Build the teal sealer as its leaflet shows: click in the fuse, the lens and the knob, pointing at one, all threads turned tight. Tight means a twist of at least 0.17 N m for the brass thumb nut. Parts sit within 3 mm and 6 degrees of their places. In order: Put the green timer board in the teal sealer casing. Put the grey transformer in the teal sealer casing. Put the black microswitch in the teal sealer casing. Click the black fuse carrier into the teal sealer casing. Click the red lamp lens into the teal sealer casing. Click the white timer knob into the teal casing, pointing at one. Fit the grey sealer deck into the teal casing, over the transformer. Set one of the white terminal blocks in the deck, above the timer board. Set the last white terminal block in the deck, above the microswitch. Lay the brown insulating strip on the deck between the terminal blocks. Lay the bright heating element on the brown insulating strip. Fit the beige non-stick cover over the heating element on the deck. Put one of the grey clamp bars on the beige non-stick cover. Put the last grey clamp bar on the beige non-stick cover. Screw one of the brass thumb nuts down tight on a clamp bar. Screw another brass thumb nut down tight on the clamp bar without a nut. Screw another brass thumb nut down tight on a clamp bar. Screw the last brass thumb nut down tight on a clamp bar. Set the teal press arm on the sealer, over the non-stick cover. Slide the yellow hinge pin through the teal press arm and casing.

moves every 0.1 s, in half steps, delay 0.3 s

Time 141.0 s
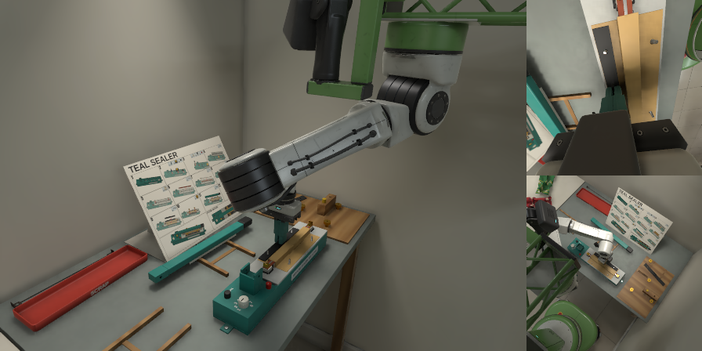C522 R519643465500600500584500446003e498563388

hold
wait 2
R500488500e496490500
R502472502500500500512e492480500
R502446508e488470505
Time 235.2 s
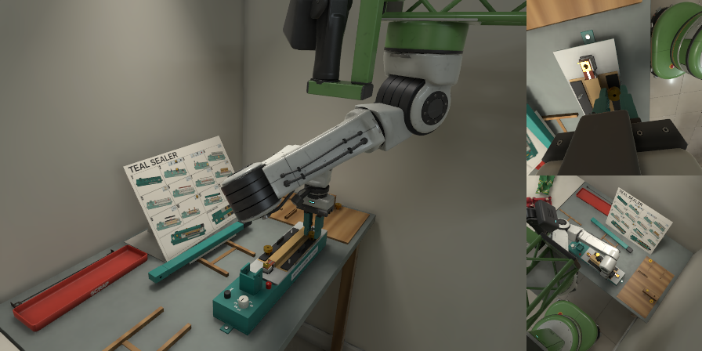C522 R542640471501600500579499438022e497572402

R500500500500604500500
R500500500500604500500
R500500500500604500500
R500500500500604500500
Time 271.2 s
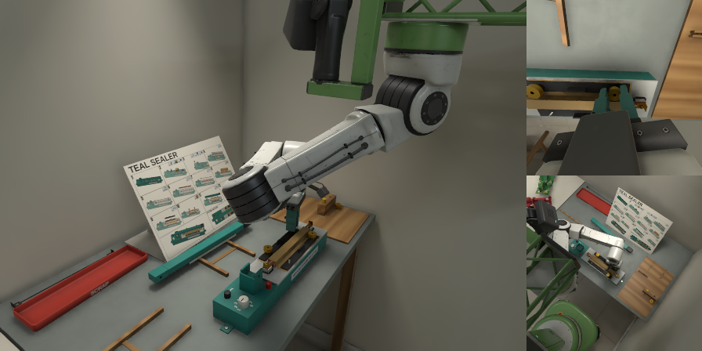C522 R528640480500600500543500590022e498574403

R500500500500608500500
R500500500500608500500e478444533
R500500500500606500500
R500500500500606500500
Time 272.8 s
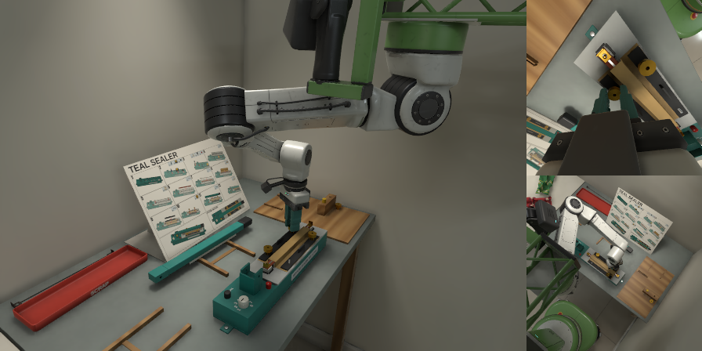C522 R528640480501600500532500405022e485540422

R500500500500608500500
R500500500502608500500e504476526
R500500500502608500500e503488514
R500500500500606500500e500506498
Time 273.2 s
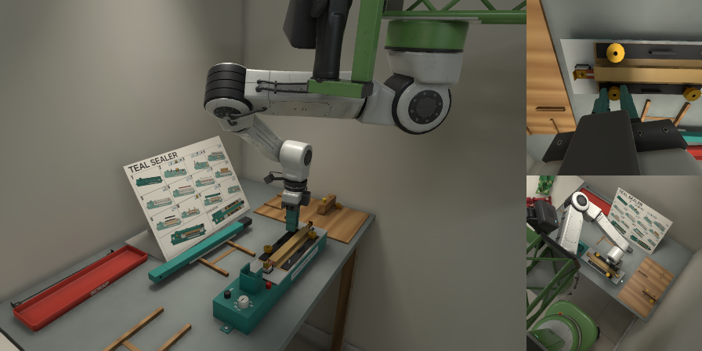C522 R528640480501600500455500410022e485531430

R500500500500606500500
R500500500500606500500
R500500500500600500510
R500500500500564500508
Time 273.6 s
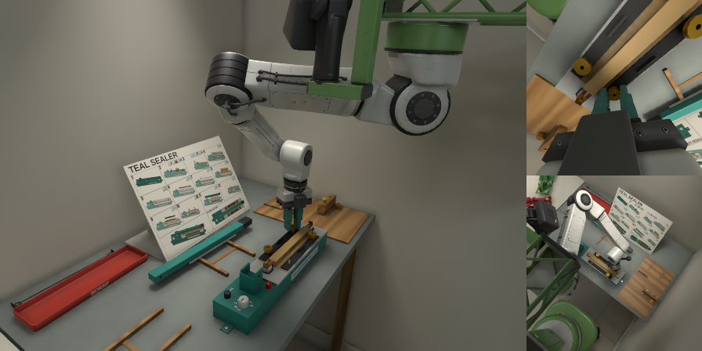C522 R528640480500600500405500469022e485527433

R500500500500524500500
R500500500500504500500
hold
hold
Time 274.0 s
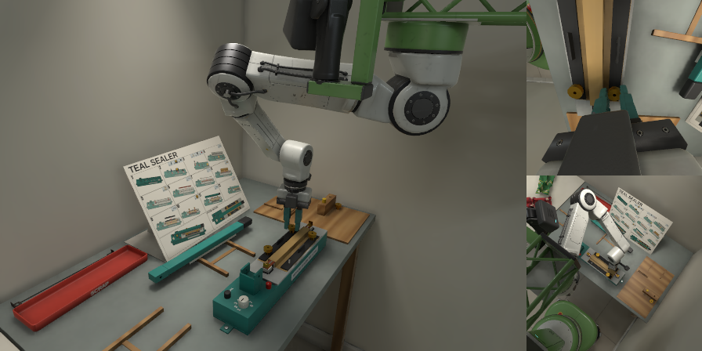C522 R528640480500600500406500533022e486523439

hold
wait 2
R500500500500456500500
R500500500500414500500
R500498500500396500500
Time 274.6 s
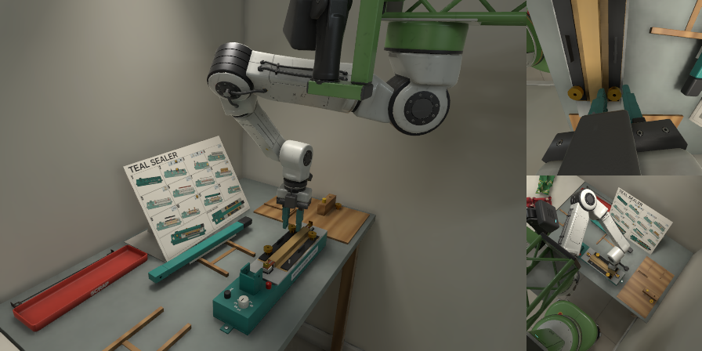C522 R528640480500600500406500535030e486523439

R502498500500394500500
R500500500500392500500
R500500500500392502500
R500500500500394502500e500538468
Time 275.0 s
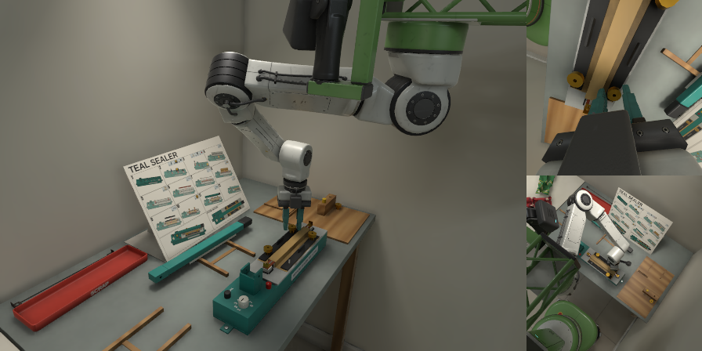C522 R528640480501600500401501486030e485528433

R502500500500394500500
R500500500500394500500
R500500500500394500500
R500500500500394500500
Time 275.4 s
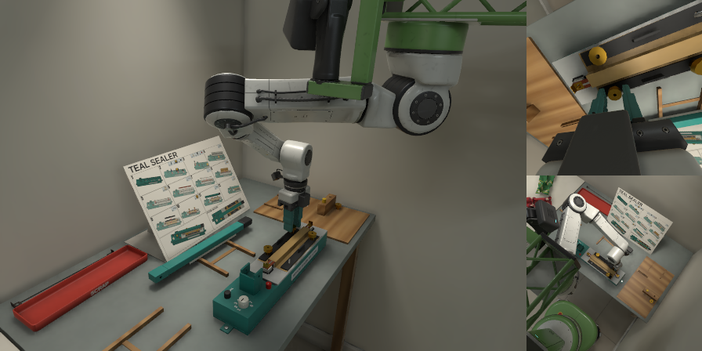C522 R528640480500600500440500420030e485537425

R500500500500394500500e510544471
R502500500498392500500
R502498500498392500500
R500500500500394502500
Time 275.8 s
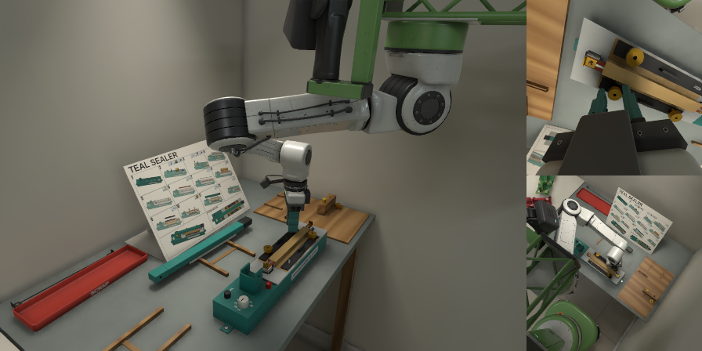C522 R528640480501600500514500401030e486547417

R500500500500402502500
R500500500500438500500
R500500500500476500500
hold
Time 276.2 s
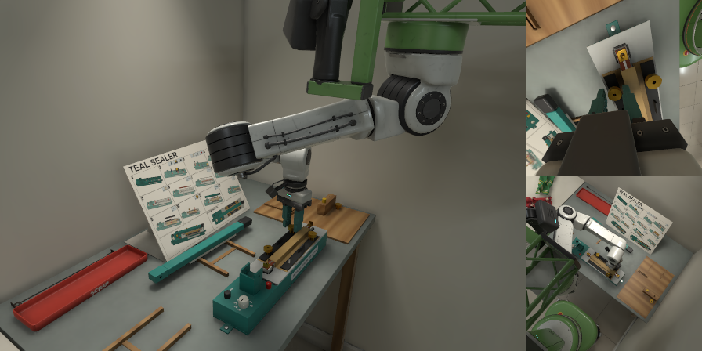C522 R528640480500600500580500440030e490558410

hold
R500498500500458500500
R500498500500414500500e519542479
R500500498500394500500
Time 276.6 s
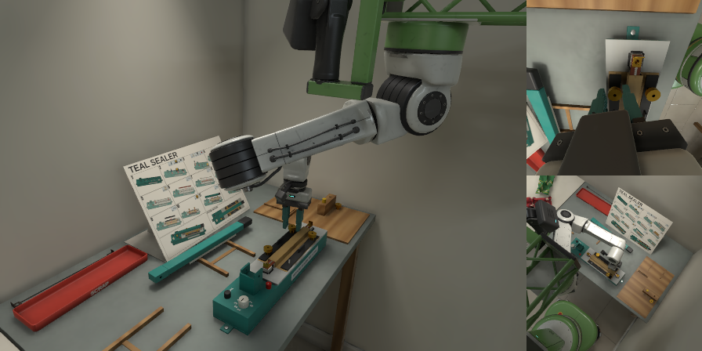C522 R528640480500600500594500465030e491562408

R502500500500394500500
R500500500500394500500
R500500500500394500500e537556484
R500500500498392500500
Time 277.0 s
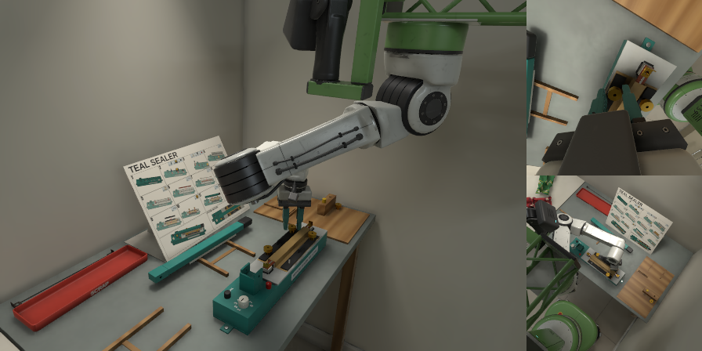C522 R528640480500600500599500514030e495570405

R500500500500392500500
R500500500500394500500e541554490
R500500500500394500500e524530497
R502500500498394500500e508510500
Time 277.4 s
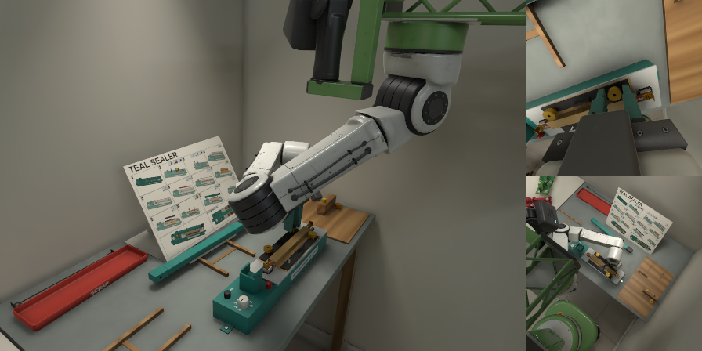C522 R528640480500600500560500580030e503582401

R502498500500400500484e506506500
R500500500500436500500
R500500500e500500500
hold
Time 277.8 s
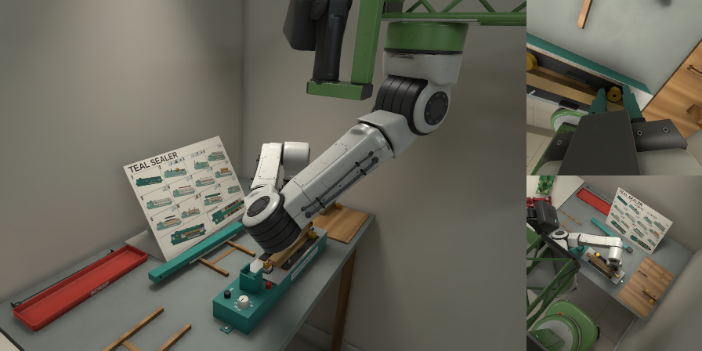C522 R528640480501600500486500599030e509590399

hold
hold
hold
hold
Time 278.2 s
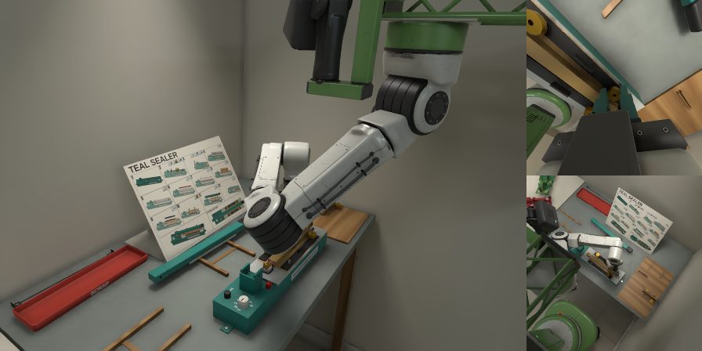C522 R528640480501600500458500591022e509590399

R500498500500544500500
R500498500500586500500
R500498500500604500500e451438513
R500498500500604502500
R500498500500606502500
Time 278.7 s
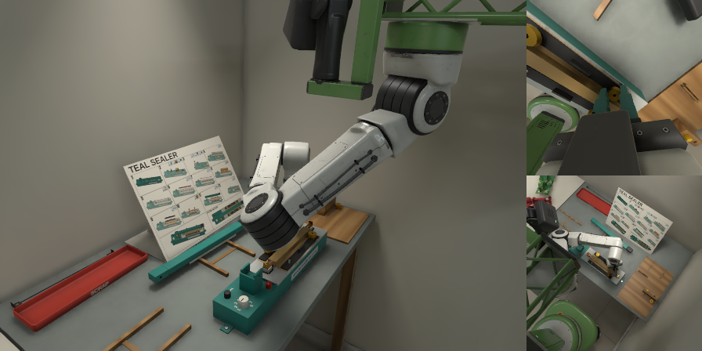C522 R528640480501600500479500598022e508588400

R500498500500606500500e463438520
R500498500500604500500
R500498500500604500500e468440526
R500498500500606500500
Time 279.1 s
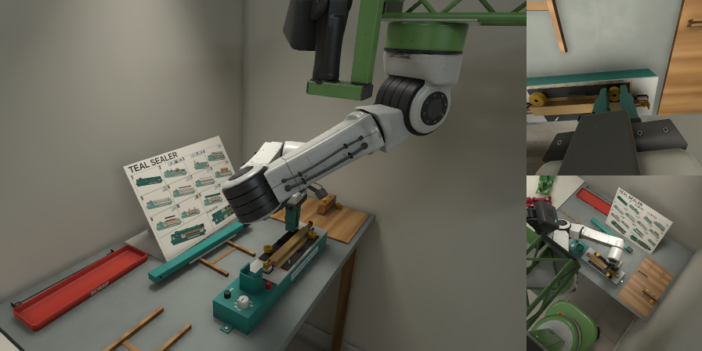C522 R528640480500600500553500585022e499576403

R500498500500606500500
R500498500500606500500e478444531
R500498500500606500500
R500498500500604500500
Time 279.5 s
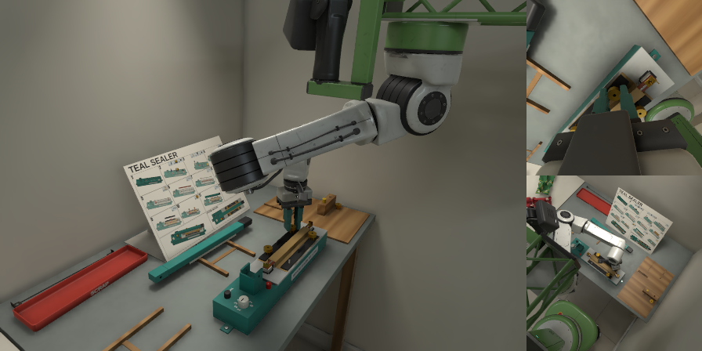C522 R528640480500600500597500523022e492563408

R500498500500604500500e486448535
R500498500500606500500
R500498500500598500500
R500498500500562500500
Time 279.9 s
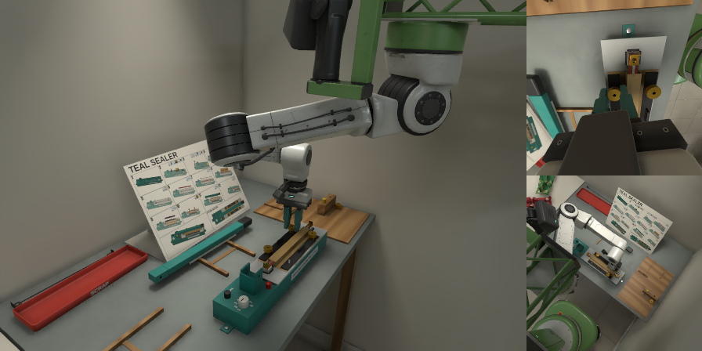C522 R528640480500600500586500449022e488552414

R500498500500524500500
hold
hold
R500498500500542500500e497478516
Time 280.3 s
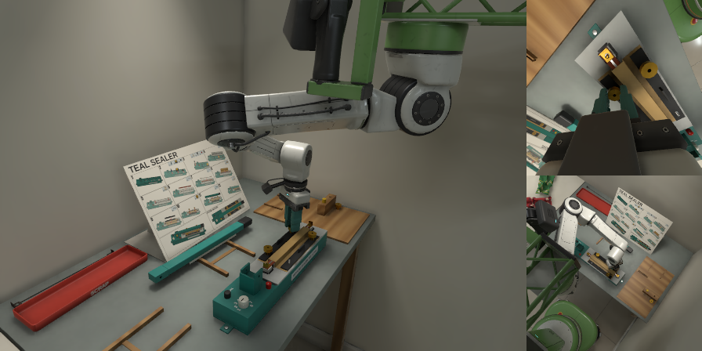C522 R528640480500600500545500411022e486544420

R500498500500586500500
R500498500500604500500e496454536
R500498500500604500500
R500498500500606500500e500456540
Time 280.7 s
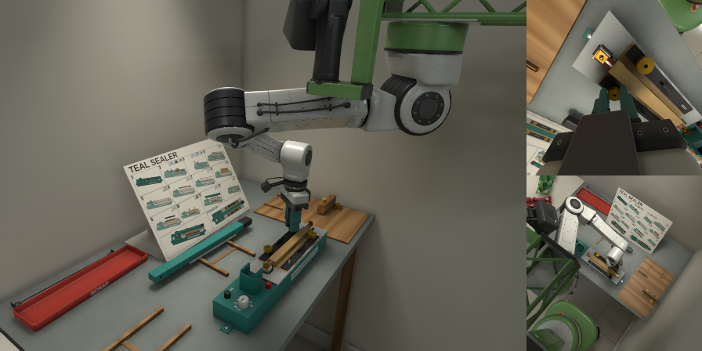C522 R528640480500600500525500403022e485542421

R500498500502600500500
R500498500502564500500
R500498500500526500500
hold
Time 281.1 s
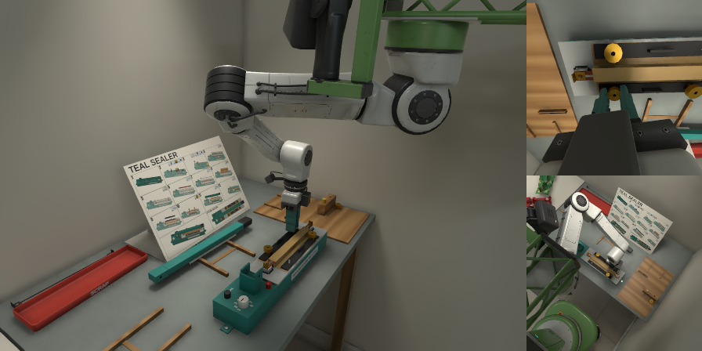C522 R528640480500600500452500412022e485533429

hold
R500498500500502500510
R500498500500502500509
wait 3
R502500500500500500500
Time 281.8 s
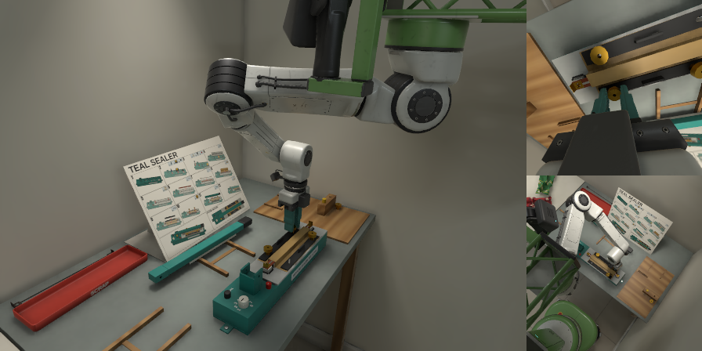C522 R528640480500600500436500423023e485530431

hold
hold
hold
R500486500
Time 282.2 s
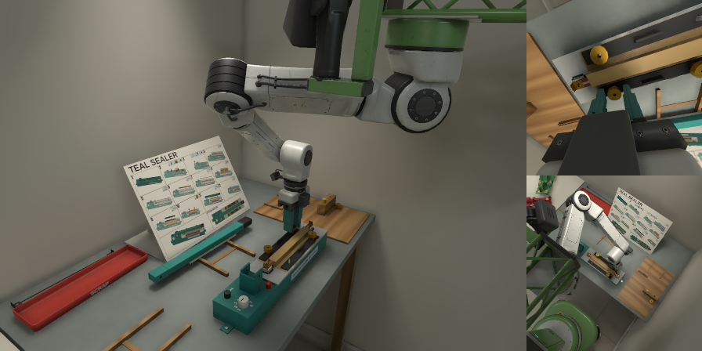C522 R528640480500600500436500423032e485530432

R500470500500498500503
R504448504500492500500
R509438513500482500500
R520456527498462500500
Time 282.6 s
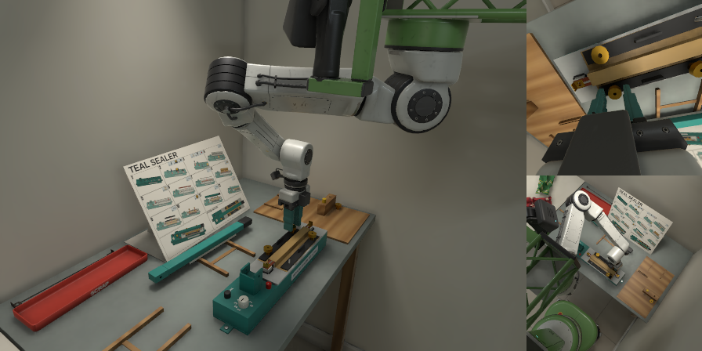C522 R528638480500600500436500423032e485529431

R532484540498442500500e502518540
R537500548498434500500e503530554
R537500548498432502500
R537500548498432502500
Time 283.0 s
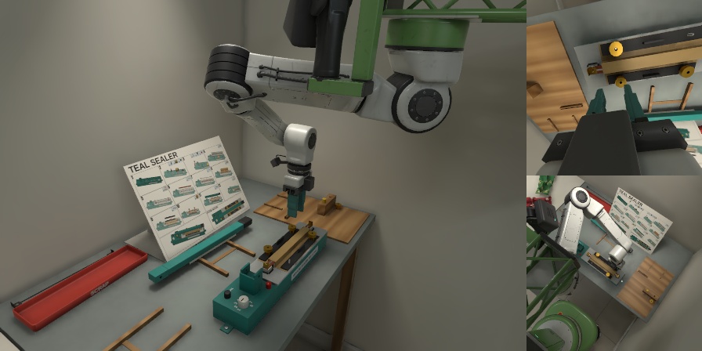C522 R531628484500600499453500412035e485523431

R537500548498432500500
R537500548500432500500
R537500546500430500500e513528549
R539500546498430500500
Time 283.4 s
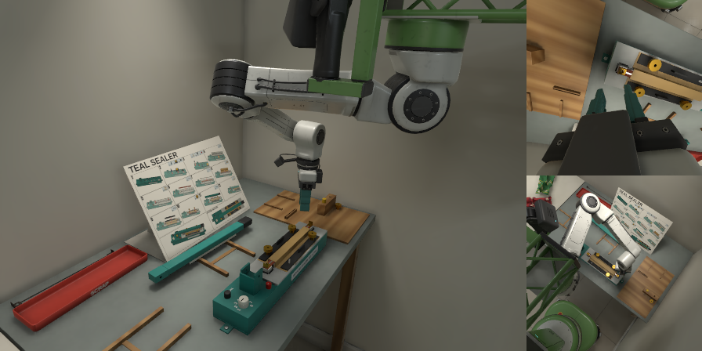C522 R539629494500600498501498400035e486530443

R537498548498432498500
R537500548498432498500
R537498548498432500500
R539500548500432500500e521524545
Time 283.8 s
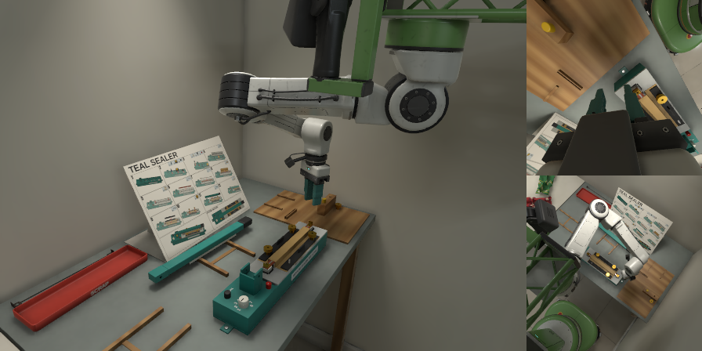C522 R547629504502600497550497413035e489537453

R537500546500432498500e522520541
R537500548500432498500
R537500548500432498500
R537498548500432498500
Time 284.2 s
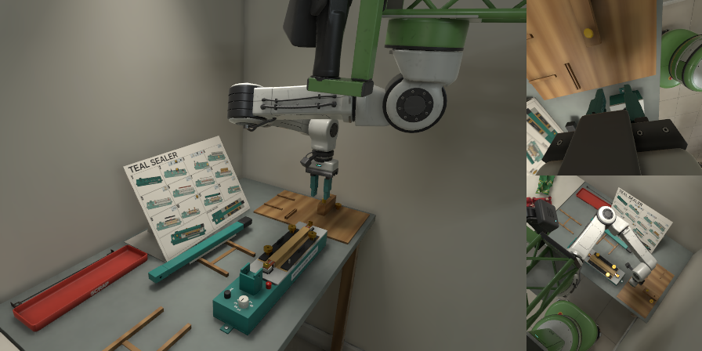C522 R555629515504600498585496448035e493544463

R537498548500432498500e526516540
R537500548500432498500
R537500550500432498500
R537498550502432498500
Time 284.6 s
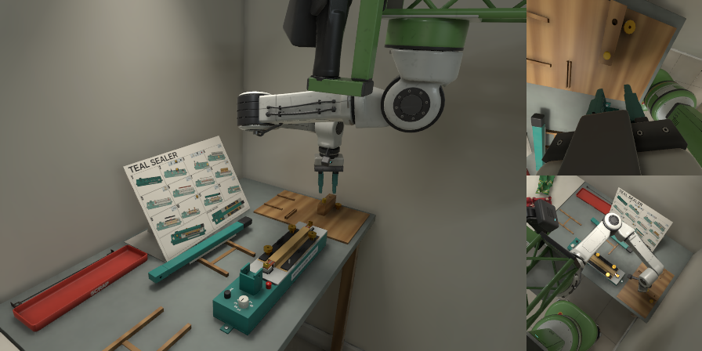C522 R562629525506600500600494496035e498550471

R537498548502432498500e534516538
R535500548502430498500e534512538
R535504548502432498500e536516536
R532524542502442498500e536524530
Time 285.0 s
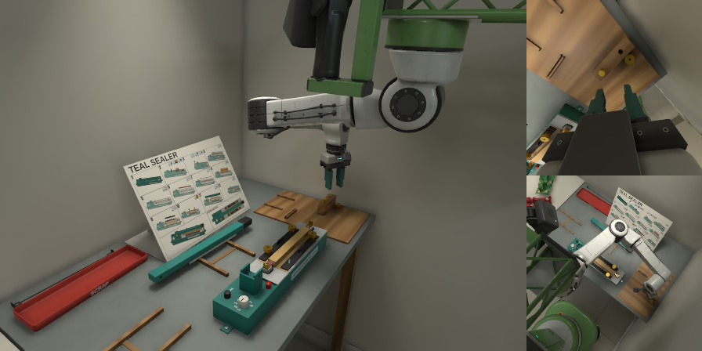C522 R570629536506600503589493544035e505554479

R524544533502454500500
R513560519500472500500
R506562506
R500548500
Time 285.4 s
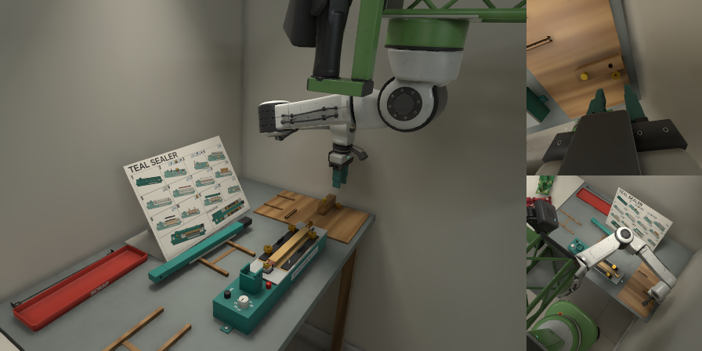C522 R577632545505600507560491579035e512557487

R500528498
R500512500
hold
hold
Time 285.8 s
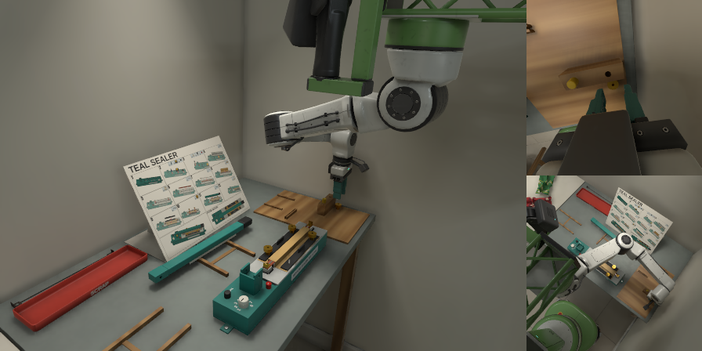C522 R578643547505600507553492584035e517565488

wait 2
R502510498
R502522498e504506500
R500530498e506510500
R500530500e506514498
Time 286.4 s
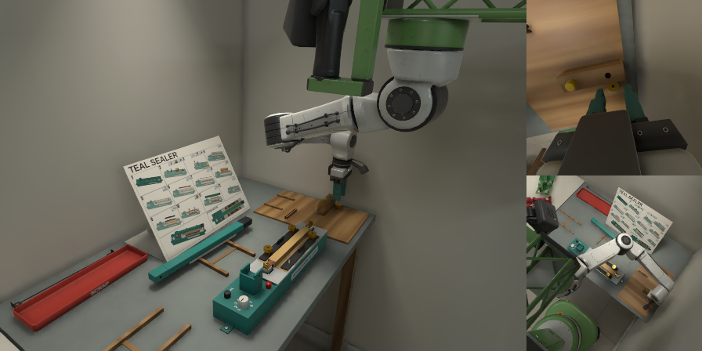C522 R578644547505600507554491584035e517566488

R500528500e506516498
R500522500500498500465e504512498
R500512500
hold
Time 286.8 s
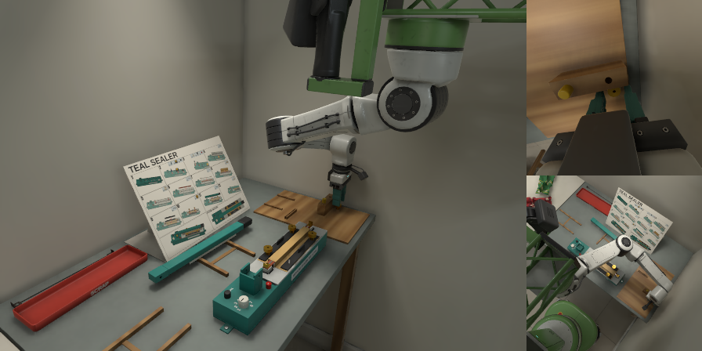C522 R578651547505600507554491584035e518568488

hold
hold
R500500500500502500500
R500500500
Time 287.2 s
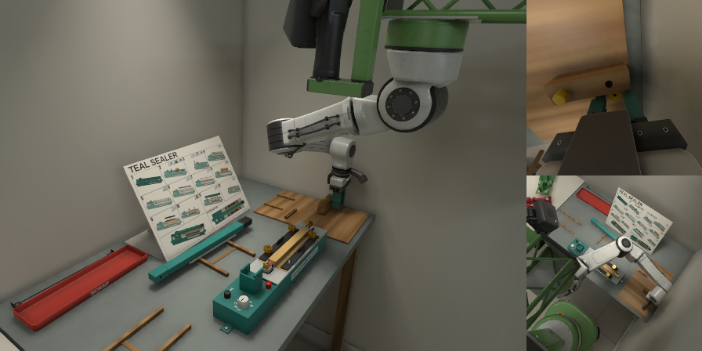C522 R578653547505600507553491584029e519570488

hold
hold
R500488500
R500474500
R500454500
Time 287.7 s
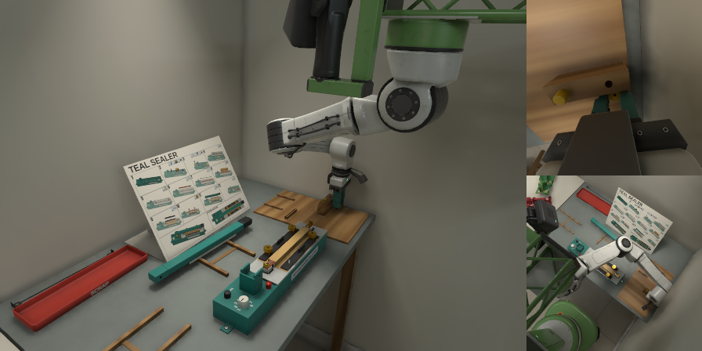C522 R578653547505600507554492584023e519570488

R500438498e486466503
R500420500e482454505
R498410496500498500500e480448505
R486416473500496500500
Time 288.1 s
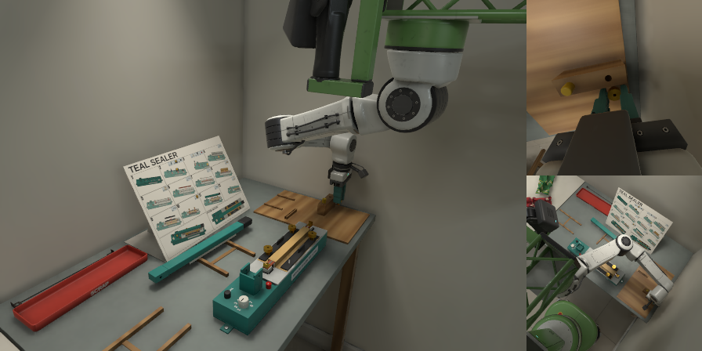C522 R578646547505600507554491584023e518568488

R471428448498494500500
R458458425498490502500
R451486411496486502500e444490431
R443500407496486502500e443492421
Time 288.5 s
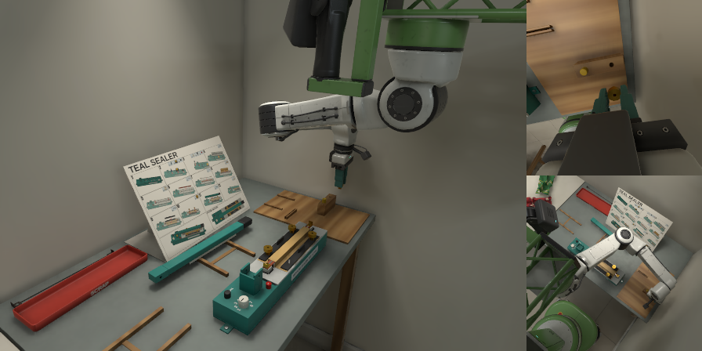C522 R576629543504600508552491585023e512558487

R439500408496486502500e445494413
R439500410496486500500e449496405
R437500410498486500500e454490399
R433502412498486502500e458486395
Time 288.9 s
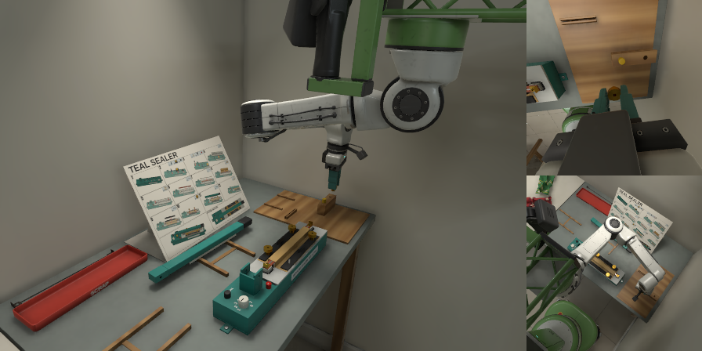C522 R566625525503600507544493590023e501555473

R431500416496486502500e464484392
R429500418496486502500e472482388
R429500420496486500500e481480385
R429500420498488500500e487474379
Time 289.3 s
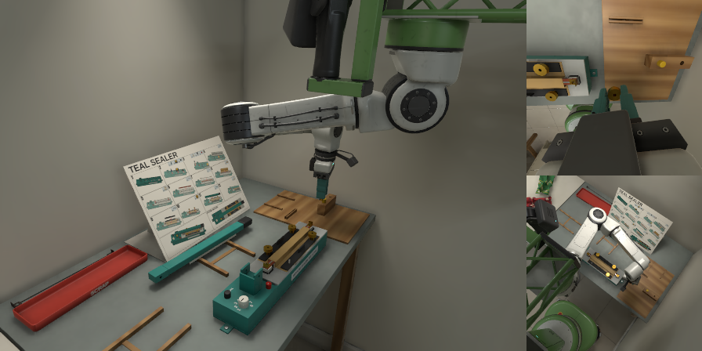C522 R552625506502600506534494594023e491553451

R429500418498488502500e495472378
R433500414496486502500e503472378
R439500410496486500500e513470377
R449498407498486500500e530490369
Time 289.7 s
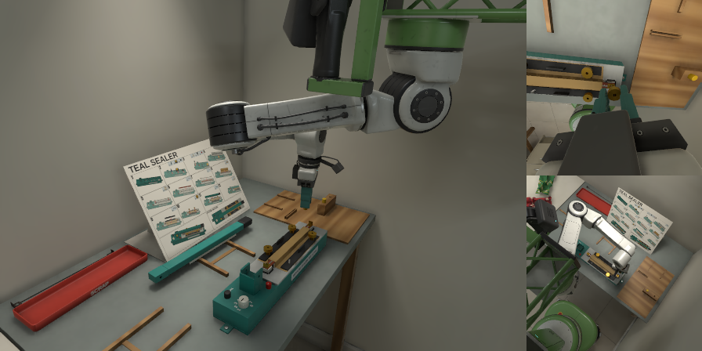C522 R537625488501600504525496597023e486548426

R460498401496486500500e544510362
R474500396496488500500e562526359
R488502395498488502500e568506370
R500506398498488502500e577508380
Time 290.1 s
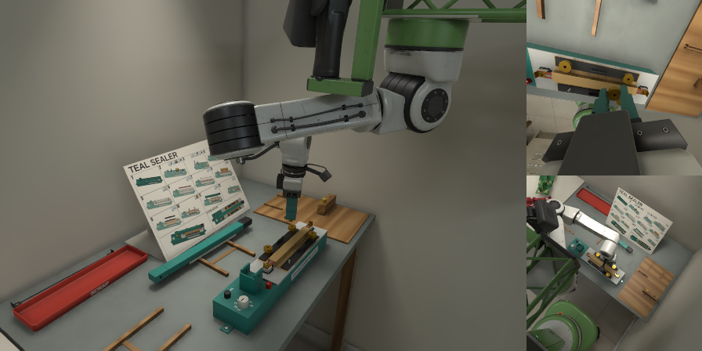C522 R525625469501600502515498599023e490544399

R505516408498490500500e582514395
R508534438498494500500e560524437
R504548472e529528478
R500542494
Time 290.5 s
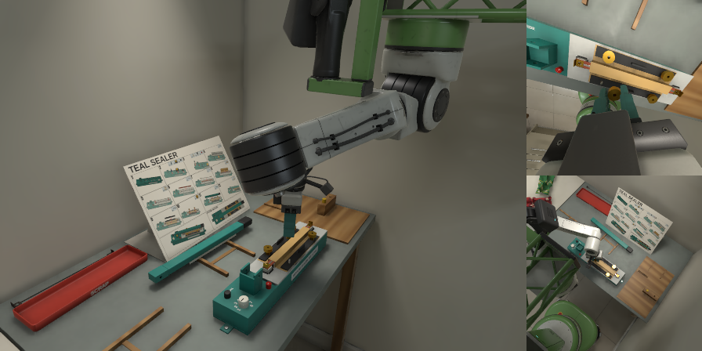C522 R523626447500600501506499600023e505547371

R500526498
R500512500
hold
hold
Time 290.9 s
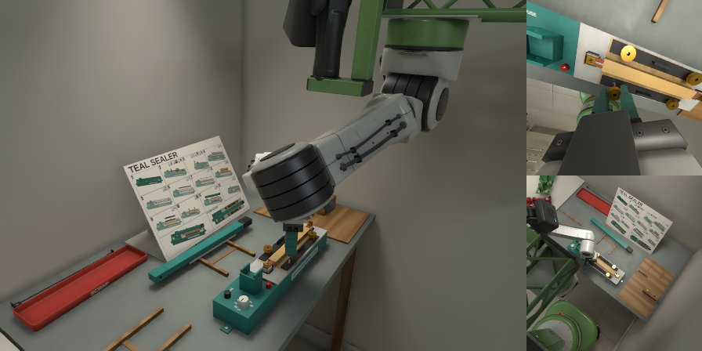C522 R523635441500600500505500600023e513552362

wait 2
R500504500
R500508500502500500500
R500512500
R500512500
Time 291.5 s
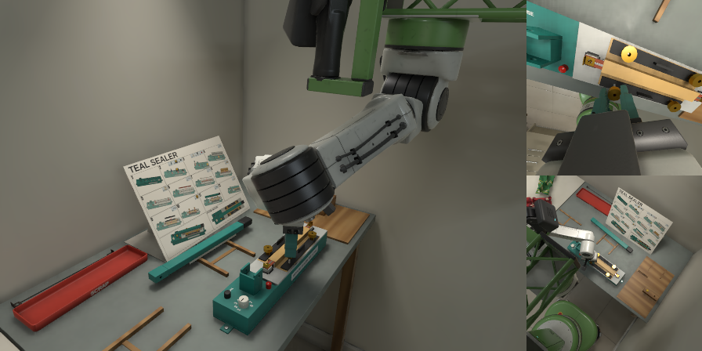C522 R523636441500600500505500600023e513553362

R500512500
R500510500
R502506500
hold
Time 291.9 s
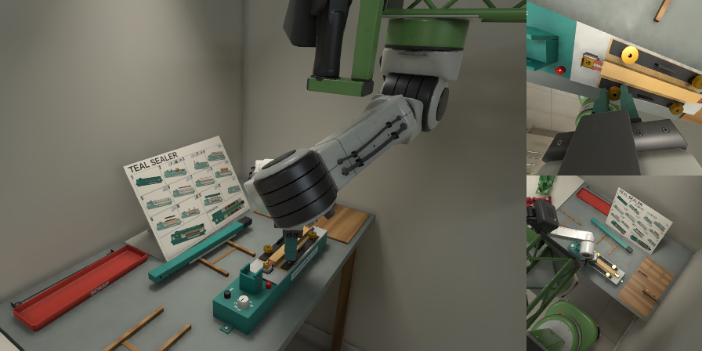C522 R523638441500600501505499600023e514554362

hold
R500504500500544500500
R500504500500590500500
R500504500500612500500e464456528
R500504500500614502500e485484513
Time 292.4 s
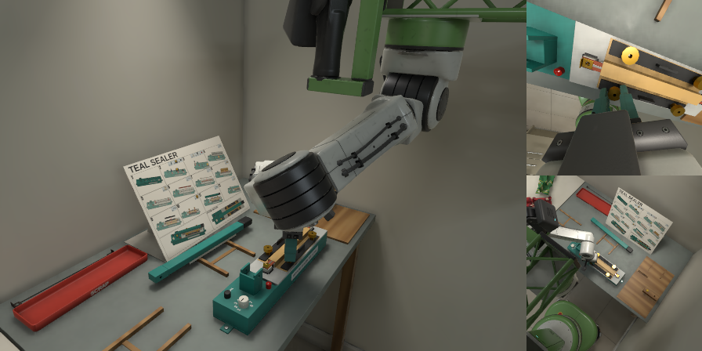C522 R523639441500600501505499600022e514555362

R500504500500614502500e494496506
R500504500500614502500e498500500
R500504500500614502500e502506498
R500504500500614502500e498500500
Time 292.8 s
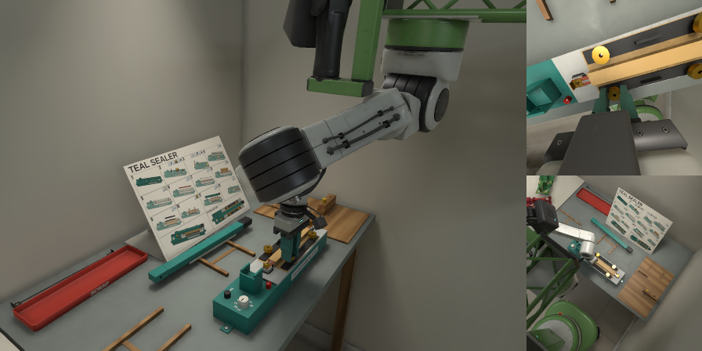C522 R523639441500600501570499572022e508547366

R500504500500614502500e498502506
R500504500500614502500e502506500
R500504500500614502500e500504500
R500504500500614502500e498500500
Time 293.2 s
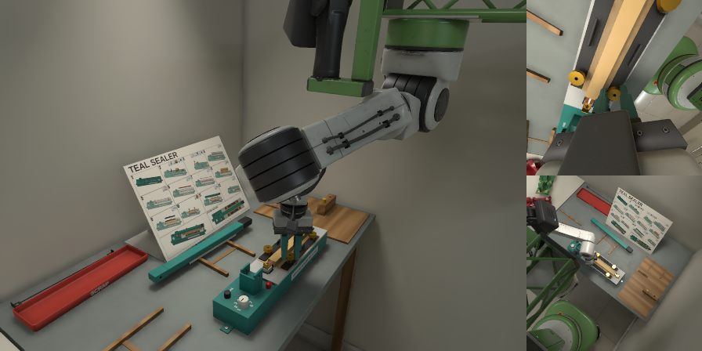C522 R524639441500600501600500497022e508547366

R500504500500614502500e500504500
R500504500500608502500e506512494
R500504500500570502500e508514492
hold
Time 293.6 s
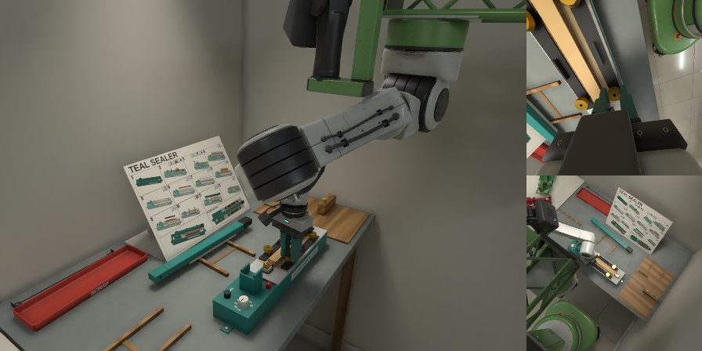C522 R524639441500600501566500424022e508547367

hold
hold
R500504500500546500500e492492508
R500504500500592500500e494494504
